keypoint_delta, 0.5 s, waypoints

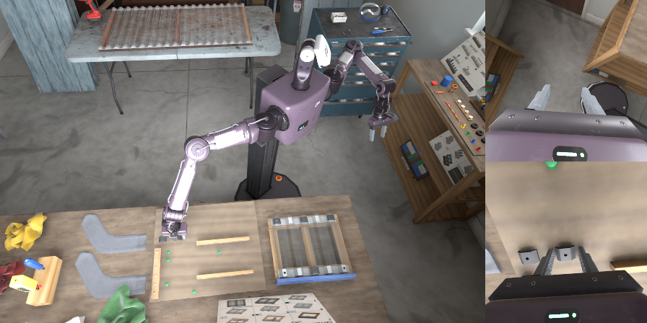R -296 1382 514, 0 100 0, 100 0 8, 47. L 754 1199 1017, 15 93 -34, -93 1 -38, 62. Base. Camera 1404, 1 82 58, 100 -2 0

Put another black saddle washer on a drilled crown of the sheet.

R500500499546500504454500497 L500500500500500500500500500 B500500500
